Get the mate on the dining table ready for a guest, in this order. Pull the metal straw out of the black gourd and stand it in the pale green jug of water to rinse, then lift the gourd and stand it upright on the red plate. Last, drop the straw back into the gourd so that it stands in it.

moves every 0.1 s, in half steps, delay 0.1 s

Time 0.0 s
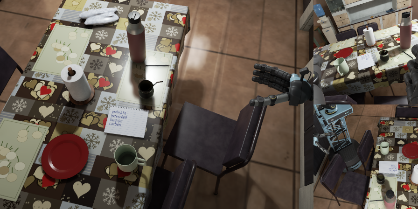C562 R595713381405520524530530591152t500408676i530590678m500590678r470590678e648608293

hold
Ri500503499r500503499
Ri500513494r500513494
Ri500520490r500520490
Ri500528482r500528482
Ri500522485r500522485
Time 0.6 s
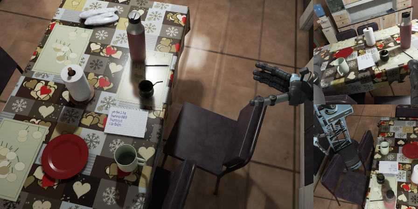C562 R595713381405520524530530591152t500408676i530609669m500590678r470609669e648608293

Ri500515489r500515489
Ri500507494r500507494
hold
Ri500501499r500501499
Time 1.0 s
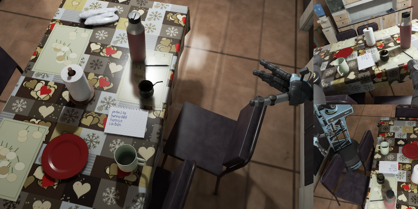C562 R595713381405520524530530591152t500407676i530623659m500590678r470623659e648608293

R490506506501500498500t500504500m500497500
R476514513502500497500t500507500m500493500
R452528525501500494500t500510500m500490500
R434538537503500490500t500511500m500490500
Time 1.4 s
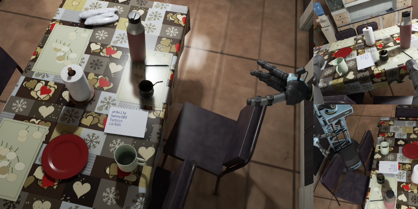C562 R592715382405521524530529591149t500413676i530622659m500585679r470622659e647608294

R420548545503500488500t500510499m500490499
R413550548504500486500t500508499m500489499
R410552549504502486500t500506499m500489499
R409552551505502487500t500506500m500490500
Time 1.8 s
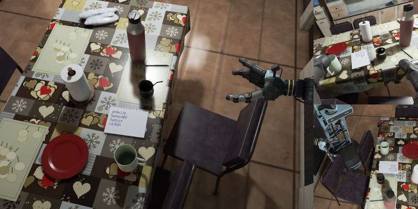C562 R574726393407529524532524592121t500425676i530623659m500569678r470623659e640614305

R409554551505502487500t500507500m500490500
R409554551505502484500t500508500m500489500
R410552549505502484500t500508500m500488500
R410550549504502486500t500509500m500488500
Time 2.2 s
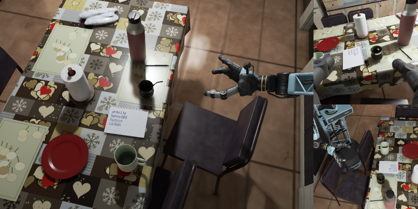C562 R555737402410536525533518593101t500432676i530623659m500557678r470623659e632621314

R409552551504502486500t500509500m500488500
R409554551505502487500t500509500m500488500
R409552551506502485500t500509500m500488500
R412552550506502485500t500509500m500488500
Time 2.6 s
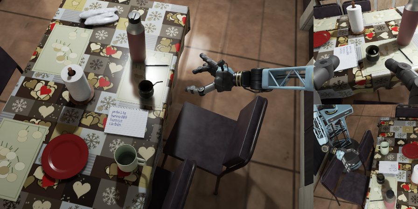C562 R539746411413542526534513593081t500440676i530623659m500544678r470623659e625627321

R411552552505502484500t500509500m500488500
R410554549506502482500t500509500m500495500
R413556548505504484500t500511500m500496500
R421558544504504489500t500512500m500497500
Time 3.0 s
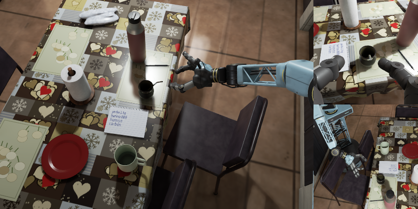C562 R521757421418551528535506593060t500450676i530623659m500533678r470623659e613636329

R437554535t500512500
R458546524t500512500
R478528513t500503499i500501498m500494499r500501498e480526514
Rt500510497i500499501m500482495r500499501
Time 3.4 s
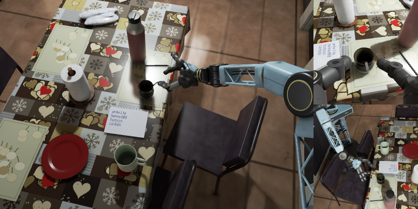C562 R510767427420553529536504593044t500463676i530622659m500530678r470622659e603647335

Rt500502500i500503498m500501501r500503498
R503500499501500498500t500505500i500504497m500499500r500504497
Rt500500501i500504496m500510502r500504496
R500500500m500506501
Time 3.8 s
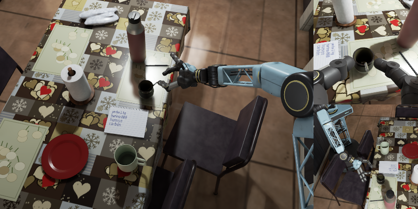C562 R509768427421553530537503593034t500467675i530623658m500525677r470623658e602648336

R497504501t500501500m500500501
R492518505t500504501m500497501
R484536507t500504500
R475552511t500504500m500497500
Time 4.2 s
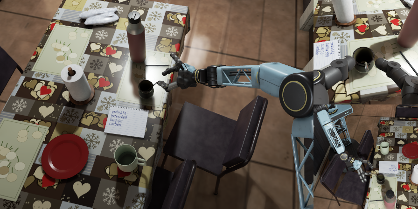C562 R508772428421553530537503593033t500470676i530625657m500526678r470625657e601651337

R473558510i500499501m500495499r500499501
R475552511t500507498i500495505m500488496r500495505
R482540508t500501500i500500501m500499500r500500501
R489522503t500501500i500501499m500503501r500501499
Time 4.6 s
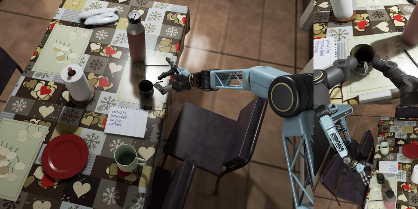C562 R503782430421553529536503593020t500474675i530623659m500518676r470623659e598660341

R496508500t500499501
R500500500i500502498r500502498
Ri500504497r500504497
Ri500503497r500503497
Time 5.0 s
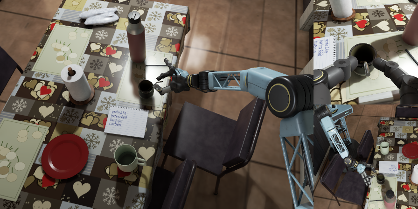C562 R502783430421553530537503593027t500473676i530623659m500524678r470623659e598661342

R500502500t500503500m500496500
R500504500t500505500m500495500
Rt500505500m500495500
Rt500505500m500495500
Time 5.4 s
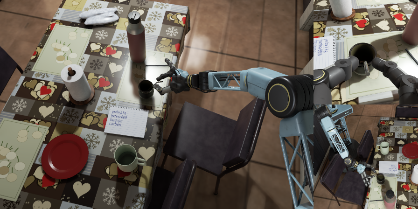C562 R502784430421553530537503593021t500476676i530625657m500520678r470625657e598662342

Rt500505500m500495500
Rt500505500m500495500
Rt500505500m500495500
Rt500505500m500495500
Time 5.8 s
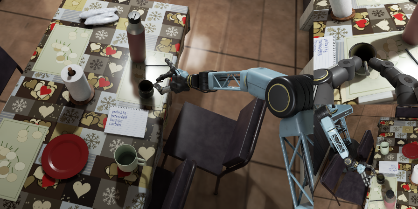C562 R502784430421553530537503593010t500482676i530625657m500515678r470625657e598662342

Rt500505500m500495500
Rt500505500m500495500
Rt500502499i500499501m500496498r500499501
Rt500504498i500495504m500491496r500495504
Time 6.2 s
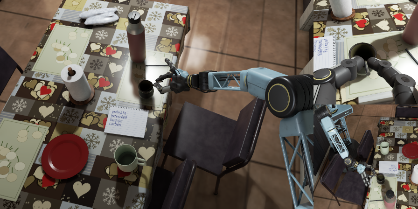C562 R502784430421553530537503593004t500485676i530625657m500512679r470625657e598662342

Rt500507496i500493506m500487493r500493506
R501496498t500508496i500492506m500487494r500493506
R501478498t500509496i500492506m500487494r500492506
R503452499i500492506m500487495r500492506
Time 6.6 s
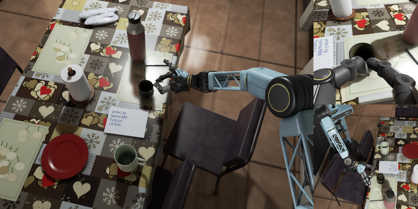C562 R502783430421553530537503593002t500486675i530617663m500511678r470618662e598662342

R504422498t500508497i500492505r500492506
R505404496i500492505r500492505
R504394493i500492505r500492505e498424457
R501398479i500492505r500492505e497424454
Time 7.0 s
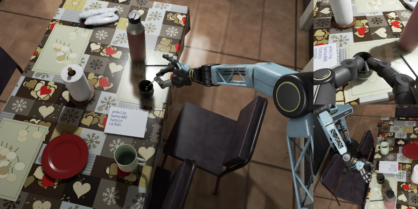C562 R503765430421553530537503593002t500486675i530607670m500511678r470607670e599648335

R488416449i500492505r500492505e497422450
R481438419499498497500i500491504r500493504
R475458397499496495500
R471468388499494495500i500495502
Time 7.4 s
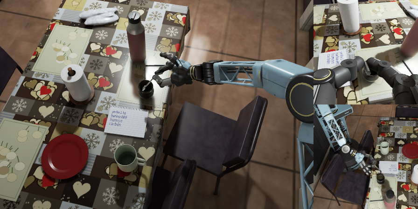C562 R501752418421554530537502593002t500486675i530598675m500511678r470600675e598636327

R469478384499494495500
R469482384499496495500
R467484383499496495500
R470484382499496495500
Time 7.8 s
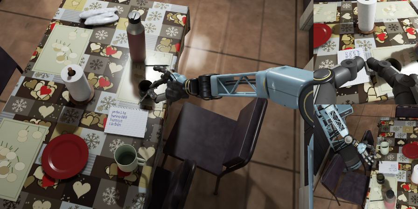C562 R495747392423557527534501594002t500486675i530595676m500511678r470598675e597621313

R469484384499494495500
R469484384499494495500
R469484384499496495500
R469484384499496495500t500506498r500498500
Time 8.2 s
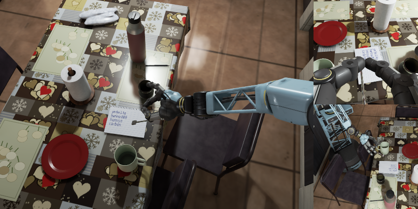C562 R489744369424560525532500595000t500488675i530595676m500507676r470598675e593611301

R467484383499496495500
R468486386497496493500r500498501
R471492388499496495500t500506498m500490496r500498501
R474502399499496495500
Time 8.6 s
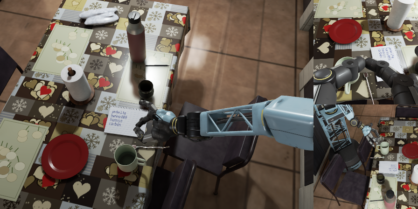C562 R484741348426563523530500595000t500488675i530595676m500507677r470596676e589605290

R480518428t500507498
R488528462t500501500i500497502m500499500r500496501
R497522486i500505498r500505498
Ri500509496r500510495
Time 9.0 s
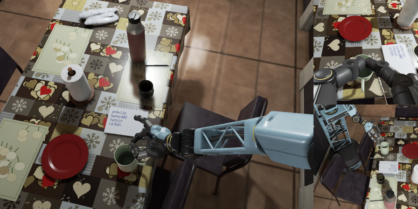C562 R480745336427564522529500596000t500488675i530594677m500507677r470593677e583603283

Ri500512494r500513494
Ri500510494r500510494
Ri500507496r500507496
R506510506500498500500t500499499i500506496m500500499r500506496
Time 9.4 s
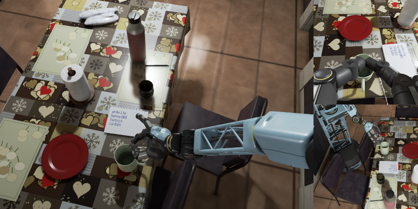C562 R480745335427564522528500596000t500488675i530606671m500508678r470606671e582603283

R518524513499496497500t500492500i500510493m500509500r500510493e510514529
R533548527498492492500t500484501i500514490m500518501r500514490
R547568538497490489500t500484501i500513490m500519501r500513490
R554584542498488487500i500509493m500513500r500509493
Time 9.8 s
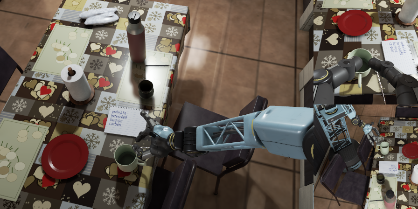C562 R486753340429568518524499597023t500476676i530620661m500522678r470620661e584607292

R556594543498486485500m500506500
R553596541498486485500
R551598540497486486500
R549600539497488486500e511566579
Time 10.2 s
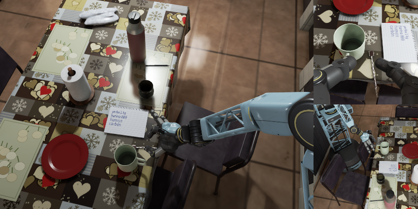C562 R497773348434575510514499599034t500470676i530625657m500528678r470625657e586619308

R549604536498488487500e509570575
R545604534498490487500
R540606531498490487500
R531606526499492490500
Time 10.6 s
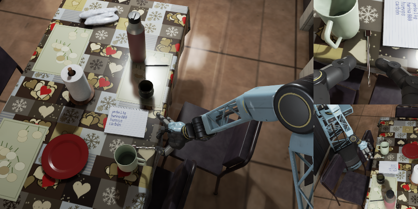C562 R505791354439579504507500600034t500470676i530625657m500528678r470625657e587630319

R526608518499494495500
R514592511
R507568504501500498500
R502538501
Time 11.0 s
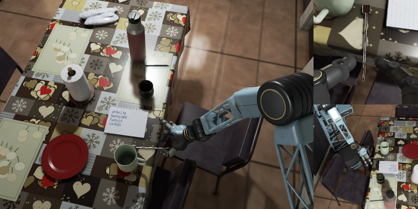C562 R509813357442582501503501600034t500470676i530625657m500528678r470625657e584648332

hold
hold
R500500500
hold
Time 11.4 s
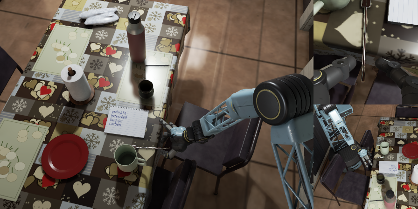C562 R510815357442582502504500600034t500470676i530625657m500528678r470625657e584650332

R500502500t500503500m500498500
R499508497t500502500m500499500
R501516494t500505499i500498501m500494499r500498501
R501520494t500502500i500500499m500499500r500500499
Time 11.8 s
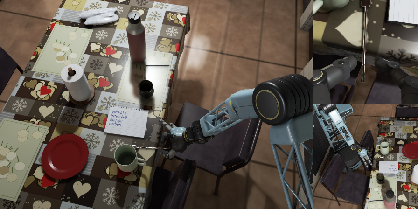C562 R510816357443582502503500600031t500472676i530625657m500527678r470625657e583650333

R501518494t500504500i500501499m500496500r500501499
R499512497t500505500m500496500
Rt500505500
R500502500t500505500m500495500
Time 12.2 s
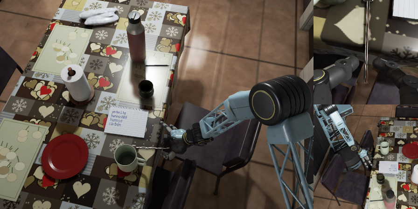C562 R510819356443582502504500600021t500477676i530625656m500521678r470625656e582653334

Rt500505500m500496500
Rt500505500m500496500
Rt500505500m500496500
Rt500505500m500496500
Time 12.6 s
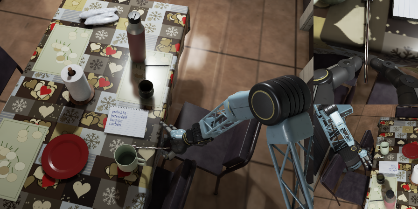C562 R510819356443582502504500600011t500482676i530625657m500517678r470625657e582653334

Rt500505500m500496500
Rt500505500m500496500
Rt500505500m500496500
Rt500501499i500499501m500498499r500499501
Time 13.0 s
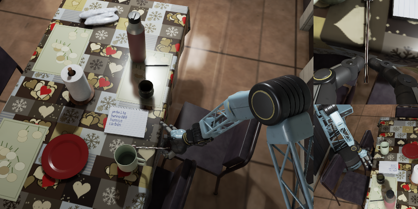C562 R510819356443582502504500600004t500486676i530625657m500514678r470625657e582653334

Rt500503498i500496504m500493497r500496503
Rt500506497i500493506m500489495r500493506
R500490500i500493506r500493506
R497476501500500504500i500492506r500492506
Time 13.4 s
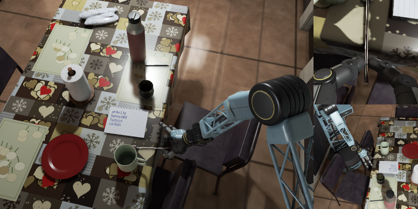C562 R510819356443582502504500600002t500487676i530619662m500513677r470619661e582653334

R497462501500500507500i500492506m500491497r500492506
R497458501500500507500i500492506r500492506
R496454500500500507500i500492505m500492497r500492505
R491450499501500510500t500505498i500492505r500492505
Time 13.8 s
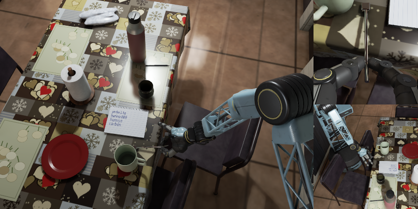C562 R509811356439579502504500600002t500487676i530610668m500513678r470610668e585648332

R486444501500500512500i500493504r500492505
R481442500500498512500i500492504r500492505
R473440503500498512500i500493504r500493504
R467442501500500512500t500503499i500495502m500495498r500498501
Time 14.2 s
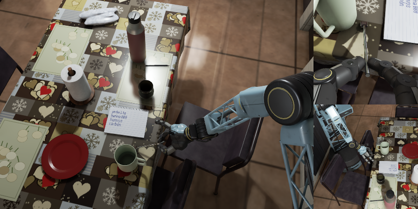C562 R505799356433574502503500600002t500487675i530601674m500512678r470601674e588641328

R461444503499500513500t500502499i500501499m500497499r500503498
R458448501501500514500i500506496r500506496
R454452503502498513500i500509495r500507496
R450456503502498513500r500506496
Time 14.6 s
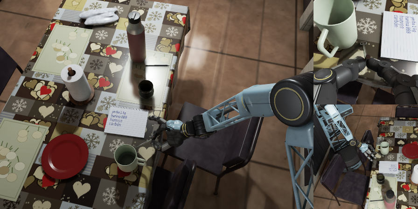C562 R496788357427568502503500600000t500489675i530604671m500510677r470605671e589637326

R448460502499500513500t500500501i500521486m500501501r500520485
R448462502499500513500t500503501m500498501
R458460501501500510500
R474458501m500496500
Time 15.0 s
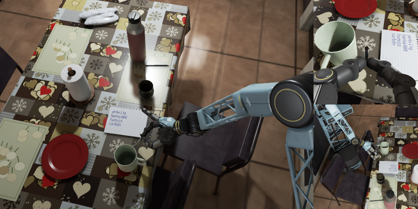C562 R487781357422563502502500600000t500489676i530622659m500510678r470621659e588636325

R490466501t500502499i500501499m500496499r500501500
R498482499t500506498i500498502m500492497r500497503
Rt500507497i500493506m500491496r500493506
Ri500490508r500493506
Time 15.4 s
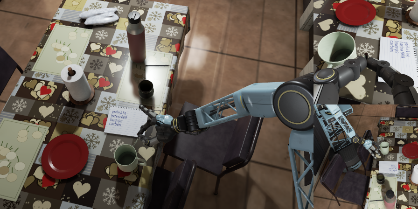C562 R485776357421562502503500600000t500491676i530621661m500508678r470622660e588633322

Ri500490507r500492506
R502502501i500492506m500491496r500492506
R506512501i500493504r500492506
R513522501499500497500i500493505r500492505
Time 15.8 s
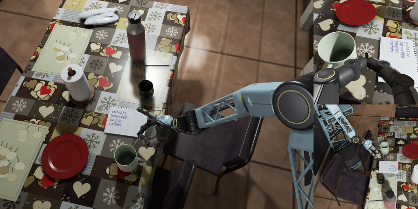C562 R485777357421562502503500600000t500492676i530610669m500508678r470612667e589634323

R519530500i500496503r500492505
R522532502499498497500i500496502r500492505
R525534501499498497500i500501499r500492505
R528534503500498496500r500493504
